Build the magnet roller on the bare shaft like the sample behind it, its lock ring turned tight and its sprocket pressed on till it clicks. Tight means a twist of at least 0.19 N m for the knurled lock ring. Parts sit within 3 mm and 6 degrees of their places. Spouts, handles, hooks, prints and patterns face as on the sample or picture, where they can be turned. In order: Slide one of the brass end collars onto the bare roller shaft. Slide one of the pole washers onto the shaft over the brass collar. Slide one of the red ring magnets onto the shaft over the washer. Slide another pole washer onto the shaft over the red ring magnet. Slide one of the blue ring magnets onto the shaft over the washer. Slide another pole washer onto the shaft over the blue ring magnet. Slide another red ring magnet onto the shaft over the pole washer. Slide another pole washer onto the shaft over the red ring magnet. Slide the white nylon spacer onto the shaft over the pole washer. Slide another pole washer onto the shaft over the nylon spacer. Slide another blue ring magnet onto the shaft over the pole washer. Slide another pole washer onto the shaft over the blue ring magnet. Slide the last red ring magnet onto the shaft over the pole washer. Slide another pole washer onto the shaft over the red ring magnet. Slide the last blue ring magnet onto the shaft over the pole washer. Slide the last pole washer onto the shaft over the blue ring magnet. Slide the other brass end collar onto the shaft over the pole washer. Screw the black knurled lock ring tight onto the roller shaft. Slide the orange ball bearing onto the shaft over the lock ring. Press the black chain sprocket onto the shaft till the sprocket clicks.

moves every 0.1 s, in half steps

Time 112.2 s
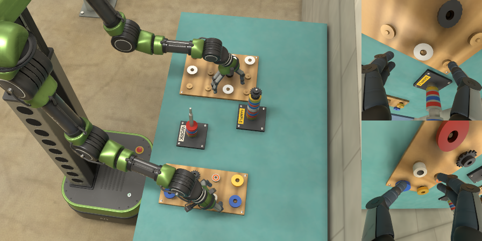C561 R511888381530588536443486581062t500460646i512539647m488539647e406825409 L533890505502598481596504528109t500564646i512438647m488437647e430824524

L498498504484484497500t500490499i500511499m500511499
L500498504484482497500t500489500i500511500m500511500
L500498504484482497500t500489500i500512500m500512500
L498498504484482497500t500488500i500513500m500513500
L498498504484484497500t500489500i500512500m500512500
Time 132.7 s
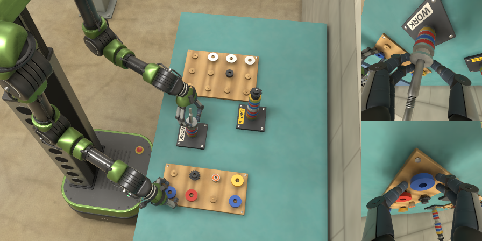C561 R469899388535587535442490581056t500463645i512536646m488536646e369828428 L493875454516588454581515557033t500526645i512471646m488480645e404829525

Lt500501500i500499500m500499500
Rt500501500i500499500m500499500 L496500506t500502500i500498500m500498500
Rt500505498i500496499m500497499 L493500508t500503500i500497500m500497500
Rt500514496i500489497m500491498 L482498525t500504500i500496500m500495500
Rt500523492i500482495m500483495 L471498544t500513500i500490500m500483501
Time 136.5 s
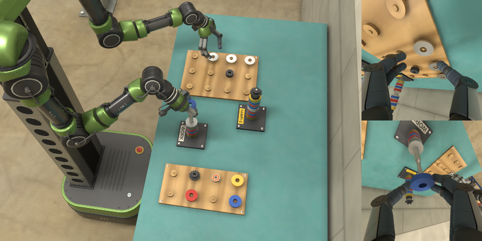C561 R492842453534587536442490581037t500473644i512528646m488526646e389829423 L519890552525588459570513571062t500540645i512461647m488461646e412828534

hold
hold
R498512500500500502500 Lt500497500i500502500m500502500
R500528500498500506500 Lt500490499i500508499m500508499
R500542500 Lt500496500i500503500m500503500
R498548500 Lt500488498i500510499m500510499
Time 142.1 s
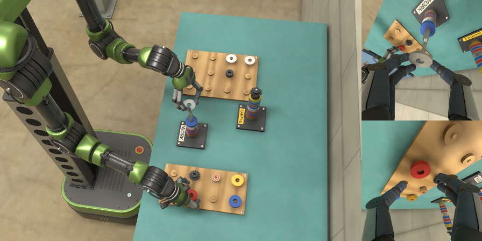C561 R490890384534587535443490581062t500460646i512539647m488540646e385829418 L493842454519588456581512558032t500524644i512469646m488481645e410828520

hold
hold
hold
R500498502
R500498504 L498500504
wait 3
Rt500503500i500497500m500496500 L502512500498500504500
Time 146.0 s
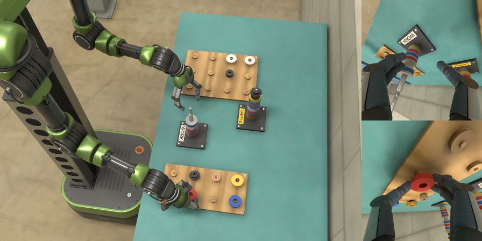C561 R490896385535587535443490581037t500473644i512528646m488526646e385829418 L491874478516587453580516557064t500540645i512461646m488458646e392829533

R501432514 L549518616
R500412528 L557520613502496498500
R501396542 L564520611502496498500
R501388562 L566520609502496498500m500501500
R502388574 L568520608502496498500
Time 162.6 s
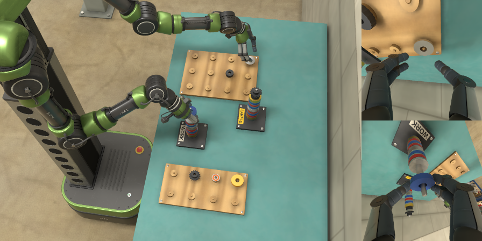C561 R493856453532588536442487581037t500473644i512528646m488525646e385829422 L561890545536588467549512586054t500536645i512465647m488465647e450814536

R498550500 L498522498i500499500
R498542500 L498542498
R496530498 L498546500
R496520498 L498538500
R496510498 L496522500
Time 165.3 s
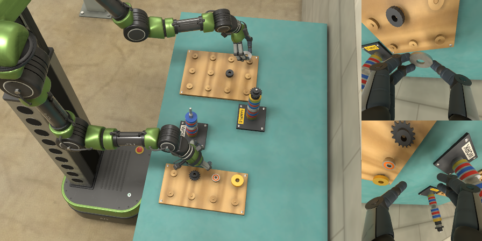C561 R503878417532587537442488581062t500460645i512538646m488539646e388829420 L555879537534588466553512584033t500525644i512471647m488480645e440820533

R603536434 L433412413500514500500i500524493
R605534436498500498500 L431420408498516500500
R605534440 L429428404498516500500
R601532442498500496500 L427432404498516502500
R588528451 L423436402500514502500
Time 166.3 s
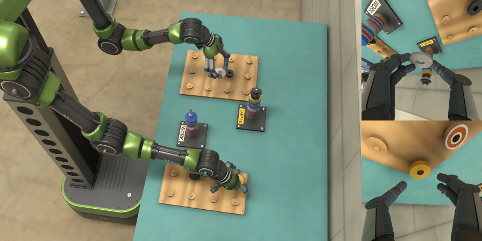C561 R536890398534587536442490581062t500460645i512538646m488539646e424818411 L521849492526588459571512570032t500525644i512471647m488480645e417828525

L420462395500514500500
L420466393500514500500
L418472391500516500500
L418478393498516502500
L420484395498514502500
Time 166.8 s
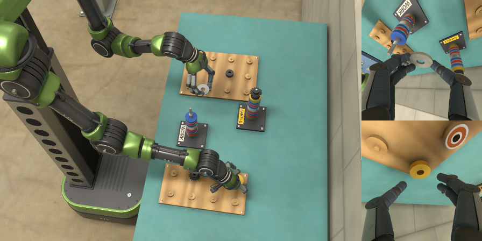C561 R536890398534587536442490581062t500460645i512538646m488539646e424818411 L504843469521588457578512562032t500525644i512471647m488480645e411828522

L423490404498512502500
L436494419498510500500t500486496i500519494m500507497
L449498436t500485495i500520494m500508497
L469500461t500486496m500507497
Lt500487497i500519495m500506498
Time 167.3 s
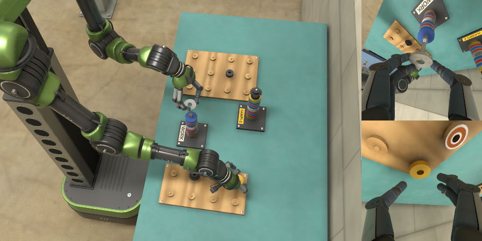C561 R536890398534587536442490581062t500460645i512538646m488539646e424818411 L493842454519588456581512558033t500525644i512471647m488480645e409828520

hold
Li500518495
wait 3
R498498502
L498500504
hold
hold
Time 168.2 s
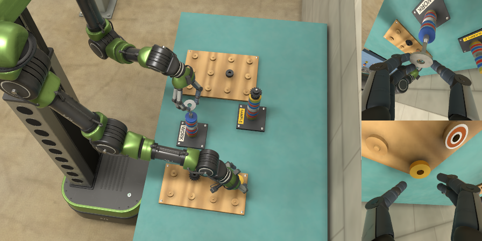C561 R536890398534587536442490581062t500460645i512538646m488539646e424818411 L493842454518588455581512558033t500526645i512471647m488480645e409828520

hold
R498498502t500503500i500498500m500497500 L500512502500500502500
Rt500506500i500495500m500495500 L502526500500500504500
Rt500503500i500498500m500497500 L502536500
Rt500508499i500494500m500494500 L500542500
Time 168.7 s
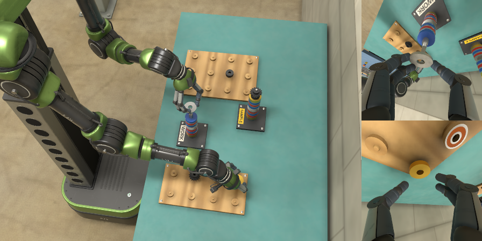C561 R536890398534587536442490581054t500464645i512536646m488536646e424818411 L493847454517588455581514557033t500526645i512471647m488480645e409828521

Rt500499500i500501500m500500501 L498546502
Ri500501500m500501500 L498552502
Rm500502500 L498552502
R498502502 L498550502
R500522502 L498542502
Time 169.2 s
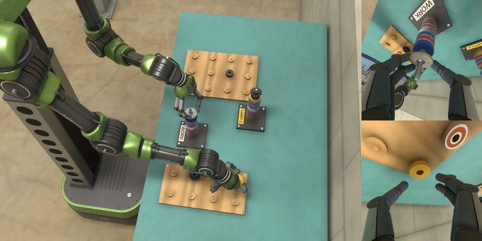C561 R536890398534587536442490581055t500463645i512536646m488536646e424818411 L493858454517588455581514558033t500526645i512471647m488480645e406829523

R500540502 L498534502
R500548502 L498524502
R498542502 L498516502
R498524502500502500500 L498508502
Lt500485495i500519494m500507497
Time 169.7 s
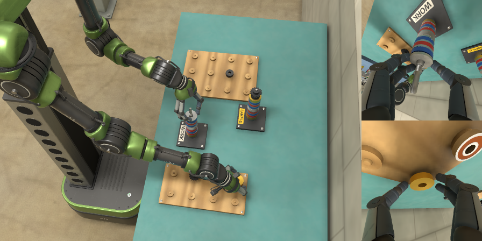C561 R536898399534587536442489581055t500463645i512536646m488536646e428816410 L493862454517588455581514558033t500526645i512471647m488480645e405829524

Lt500483495i500521494m500509497
Lt500481494i500523493m500511496
Lt500480493m500512495
Rt500504500i500496500m500496500 Lt500485495i500518495m500509496
Rt500512500i500488500m500488500 Lt500495499i500506499m500503499
L496504504t500501500i500499500m500499500
Rt500502500i500498500m500498500 Lt500502500i500498500m500498500
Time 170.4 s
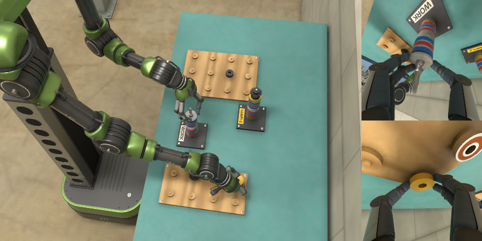C561 R536899399534587535443490581041t500471646i512529647m488528647e428816410 L493862454517588455581514558034t500526645i512470647m488480645e405829524

Rt500508498i500494499m500495499 L491504507t500504500i500497500m500496500
Rt500517494i500487496m500489496 L480502525t500504500i500497500m500495500
Rt500523492i500482495m500484495 L470502546t500513501i500489500m500484501
Rt500520493i500482495 L472508578502502500500t500512501i500492500m500484501
Rt500521492i500479494m500483495 L484516605506504500500i500496500m500485501
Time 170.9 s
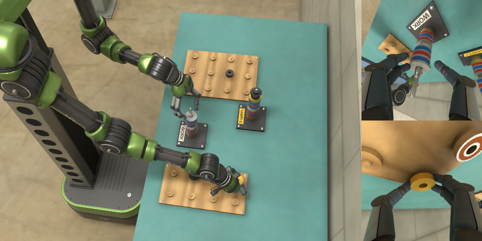C561 R536899398534587536443489581037t500473644i512529646m488526646e428816410 L490863459517588455581514558052t500535645i512463647m488470646e400829529

R498484502t500521493 L509524619512508503500t500503500m500493500
R498470502 L535530619518510503500m500499500
R498452502 L557534613522512504500
R496436504 L570536608526514504500
R491412509 L576536602526514504500
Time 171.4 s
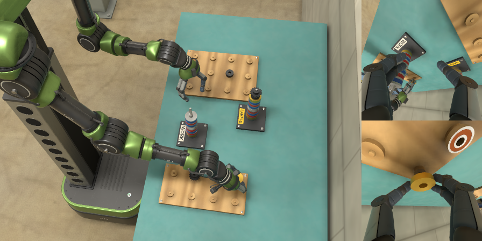C561 R536892399534587535443490581037t500474644i512529646m488526646e425818411 L497870486511593466585509552063t500540646i512461647m488461647e397829530

R485394517 L580536601526514504500
R478382528 L585538597524512504500
R469382540 L587538595524512504500
R460386549 L589538591524514504500
R453392557 L591538591526514504500
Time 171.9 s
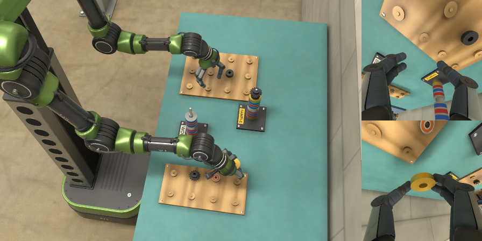C561 R531868405535587535443490582037t500474644i512529646m488526646e416822414 L516879507504598482590504544062t500540646i512461647m488461647e413828526

R447402566 L592538587524514504500
R440410576 L590536583524512502500
R433422583 L579530572520512502500
R429430587 L564524559518510501500
R427440593 L537514537
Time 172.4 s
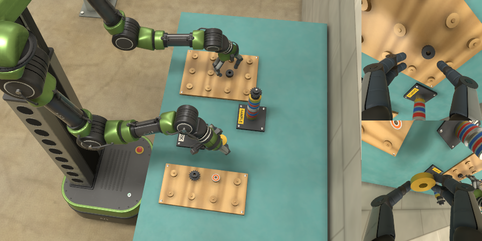C561 R520851419535587535443490582037t500474644i512529646m488526646e406826419 L533887524500600496593501536062t500540646i512461647m488461647e432824527

R424450594
R422462598 L502500504
R420472598
R422484596
R429494589
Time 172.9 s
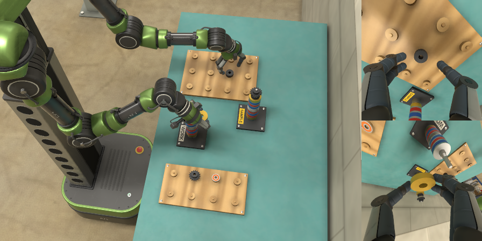C561 R501841442535587535443490582037t500474644i512529646m488526646e395828423 L536888527500600500594500535062t500540646i512461647m488461647e434823527

R440502574
R453506557
R469504534
hold
hold
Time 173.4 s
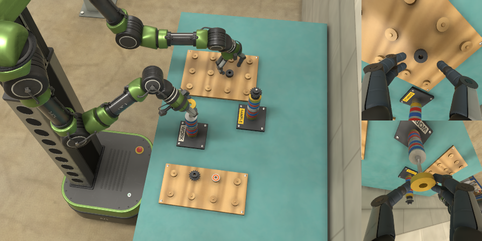C561 R492842454535587535443490581037t500474644i512529646m488526646e389829423 L537888527500600500594500535062t500540646i512461647m488461647e434823527

hold
hold
R498498500
R498500500 Lt500496500i500504500m500504500
R500512500500500504500 Lt500495500i500505500m500505500
R504528498497500508500 Lt500495500i500505500m500505500
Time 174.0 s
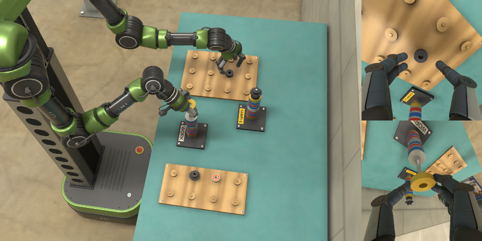C561 R492843454534587535443489581037t500474644i512529646m488526646e389829423 L537888527500600500594500535057t500538646i512463647m488463647e434823527

R504542498497500508500 Lt500495500i500505500m500505500
R500550498 Lt500494499i500505499m500504499
R498556500 Lt500497500i500503500m500503500
R496558500 L498500500t500492498i500506499m500506499
R496554500 L498520498t500501500i500500501m500500501
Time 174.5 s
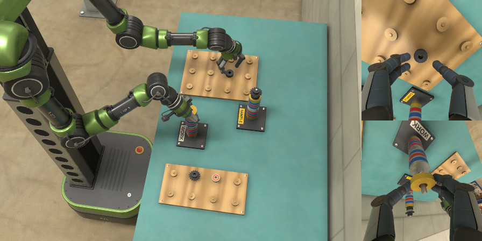C561 R493854454531589534443488581037t500474644i512529646m488526646e388829423 L537888527500600500594500535045t500531645i512469646m488469646e434823527

R496546500 L498540498i500499500
R498534500 L496548498
R498522500 L498542500m500499500
R498512500 L498526500
hold
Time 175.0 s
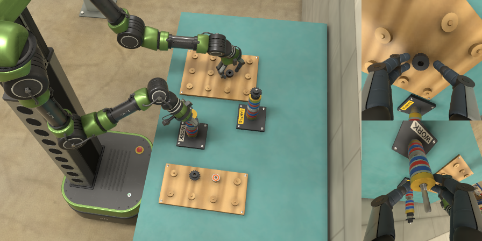C561 R493862454531589534443488581036t500474644i512529646m488526646e386829422 L537897527500600500594500535047t500533645i512469646m488468647e436822527

hold
hold
R496502500t500515496i500483495m500487497 Lt500496500i500504500m500505500
Rt500505499i500494499m500496499 Lt500489500i500512500m500512500
R494500498t500499500i500501500m500501500 Lt500489500m500512500
R490500495t500498500i500502500m500502500 Lt500489500i500512500m500512500
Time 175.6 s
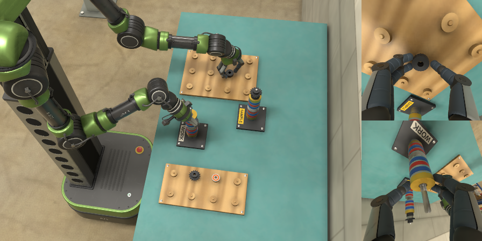C561 R493862453531589534443488581039t500472644i512529646m488527646e385829422 L537897527500600500594500535031t500525645i512476647m488477647e436822527

R475502484t500497500i500504500m500503500 Lt500495501m500504500
R458504467500498500500t500497500i500504500m500504500 Lt500495498i500504498m500504498
R451514436496494504500t500490500i500508500m500511500 Lt500489495i500508496m500509496
R457524408489488507500t500490501m500511500 L496496500t500485493i500512495m500513495
R488538395483480511500t500493501m500509500 L498484498
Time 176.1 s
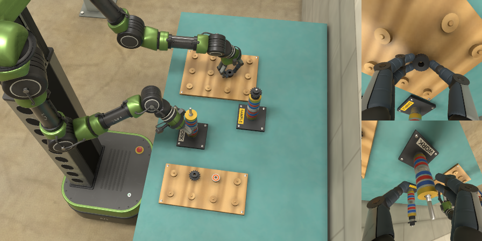C561 R486864444528590533441489580057t500463645i512537646m488537646e377829419 L536897527500600500594500535027t500522645i512478646m488478647e436822527

R520550391477474514500t500497501m500503500 L498468496t500485495i500513496m500513496
R552554396475472516500m500499500 L497450492500498500500
R568556399473470516500 L491432485
R578556406473470514500 L480412470500494500500
R581556410473470514500 L469396455500492500500
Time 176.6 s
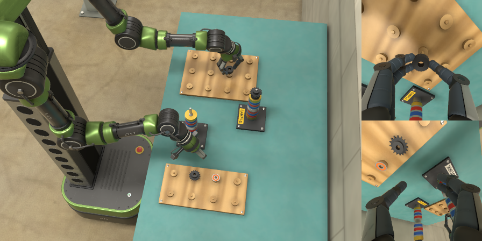C561 R496876421511597521426494567062t500460646i512538646m488540646e390829420 L535886525500600500593500536027t500522644i512478646m488478647e433823526

R583554414475472514500 L461392439500490500500
R583552418475472514500 L453394428500490500500
R576544430477476512500 L448402418500490500500
R562536445481480511500 L445408411500490502500
R539522465488488505500 L441416405500490502500
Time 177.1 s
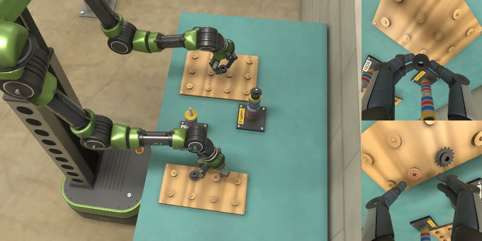C561 R513888404498600505415496552062t500460646i512538646m488539646e413824418 L526864509501600500590499543027t500522644i512478646m488478647e427825522

R515508485494494502500 L437422403500490502500
R502500496 L436428401500490502500
L434432397500490502500
L434438393500490500500
L434446391500490500500
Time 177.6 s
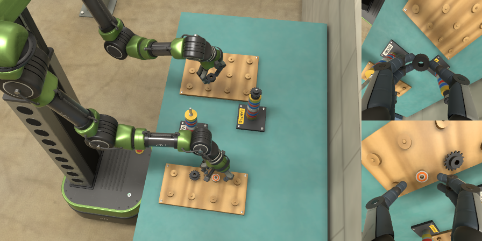C561 R515889402497600502413497550062t500460646i512538646m488539646e416823417 L512848487500600500587499550027t500522644i512478646m488478647e425825515

L432454388500488502500
L430460388500488502500
L432470390500490502500
L434480399500492500500
L445490413498494500500
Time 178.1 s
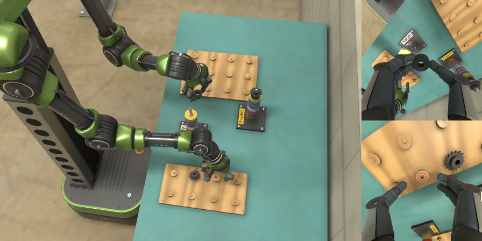C561 R515889402497600502413497550062t500460646i512538646m488539646e416823417 L498841463500600501583499556027t500522644i512478646m488478647e426822505

L455496434
L473500462
L487498483
L496500496500500502500
R498498502
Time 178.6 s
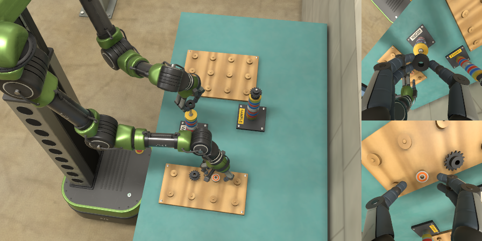C561 R515889402497600502413497550062t500460646i512538646m488539646e416823417 L493841454500600500582500558027t500522644i512478646m488478647e425821501

hold
L498500502
L496510502
L494522504
L496528504
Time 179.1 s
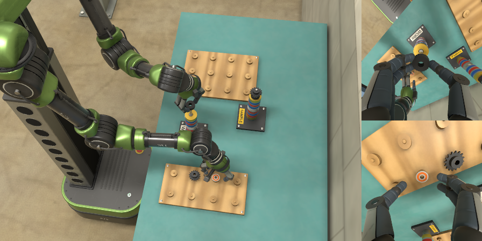C561 R515889402497600502413497550062t500460646i512538646m488539646e416823417 L493842454500600500582500558027t500522644i512478646m488478647e424822502

L498524502
L498520502
L498518502
L498514502
L498506502
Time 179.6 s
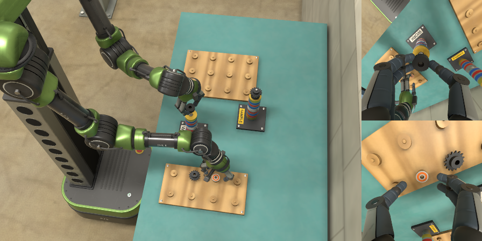C561 R515889402497600502413497550062t500460646i512538646m488539646e416823417 L492848454500600500582500558027t500522644i512478646m488478647e423822503

hold
hold
L498510502
L498522502
L498530502
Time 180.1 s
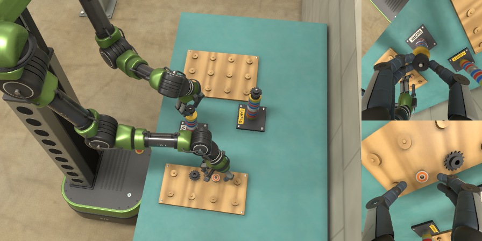C561 R515889402497600502413497550062t500460646i512538646m488539646e416823417 L492850454500600500582500558027t500522644i512478646m488478647e423823504

L498532502
L498526500t500486496m500514495
L498520500
L498512502500510500500
L498506502500522500500
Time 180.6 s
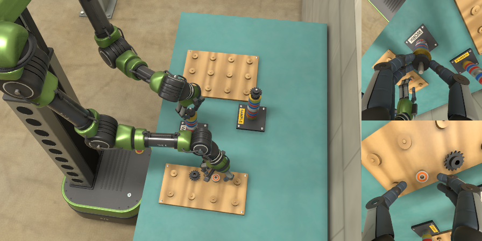C561 R515889402497600502413497550062t500460646i512538646m488539646e416823417 L492855454500600500583500556027t500523645i512479646m488479646e422823505

L498500502500532498500
L498498504500532498500
L498498504500522500500
L500498504500512500500
hold
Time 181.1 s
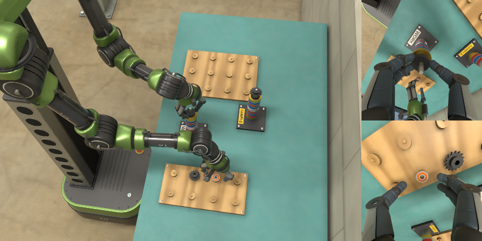C561 R515889402497600502413497550062t500460646i512538646m488539646e416823417 L492855454500600500592500540027t500522645i512479646m488479646e420824507

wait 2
Lt500492498i500506498m500507498
Lt500499500i500501500m500501500
Lt500502500i500499500m500499500
L498500502t500503500i500498500m500498500
Lt500504500i500497500m500497500
L498500502
Lt500501500
Lm500498500
L502500504t500501500i500499500
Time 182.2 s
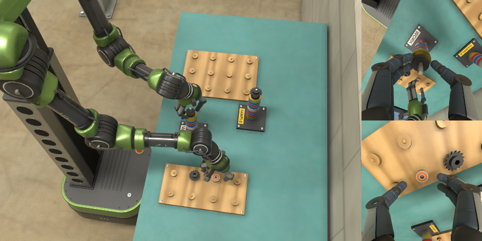C561 R515889402497600502413497550062t500460646i512538646m488539646e416823417 L493856454500600501592500540036t500527645i512474647m488474647e420824507

L510504507
L514506525i500499500
L510504555
L484502553
L442502518m500509499
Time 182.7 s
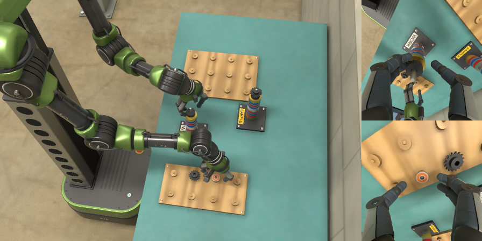C561 R515889402497600502413497550062t500460646i512538646m488539646e416823417 L494856458500600500592500539043t500528645i512472647m488463648e418826511

L440500475m500512498
L478498450m500505499
L511498441m500501500
L515498431
L529498438
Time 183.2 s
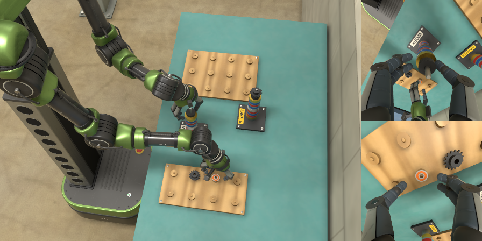C561 R515889403497600502413497550062t500460646i512538646m488539646e416823417 L490856452500600501591499540046t500536646i512473647m488474646e419825507

L561498467t500490499m500499500
L563498511t500490499
L522498548498500500500t500497500
L482498575t500501500
L475500594
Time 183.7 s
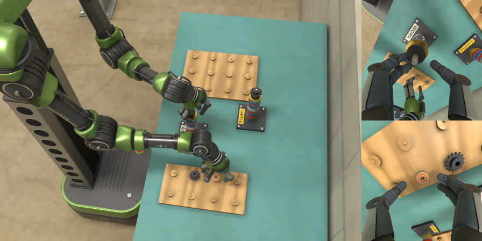C561 R515889401497600502413496550062t500460646i512538646m488539646e415823417 L496856452500600500592500540040t500526645i512465648m488473647e422824506

L464498573i500510498
L438500523i500508498m500508499
L440500475i500502499m500512498
L478500448i500499500m500505499
L512500453m500501500
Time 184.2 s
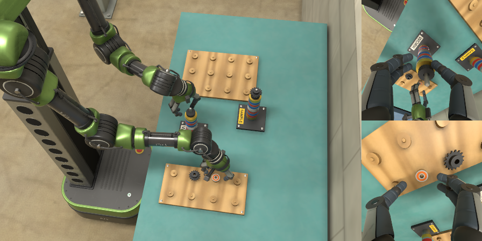C561 R515889403497600502413497550062t500460646i512538646m488539646e416823417 L487856457500600500592500540038t500529645i512474646m488474646e416826511

L518498471i500499501
Lt500495500
L498498494t500494499
Lt500493499
Lt500492499
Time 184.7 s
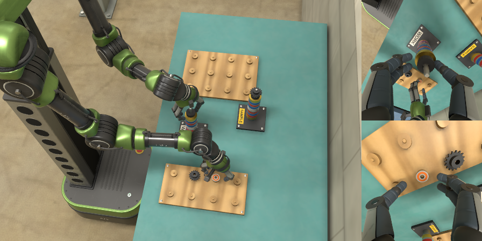C561 R515889402497600502413497550062t500460646i512538646m488539646e416823417 L490856453500600500592500540043t500533646i512473647m488473646e418825508

L494498494t500491499
L492498471
L498498452t500490498
L533500462t500488497
L567500491t500486497
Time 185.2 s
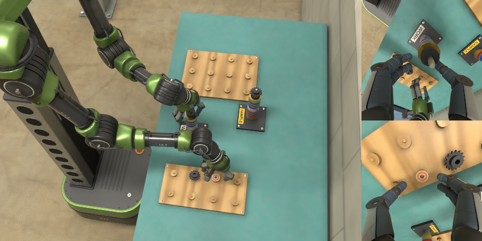C561 R515889402497600502413497550062t500460646i512538646m488539646e415823417 L492857448500600500592500540038t500528646i512473647m488473646e421823504

L548498532
L501498560t500503501
L475500584t500506501
L473500592i500508499
L452498550t500504501i500510498
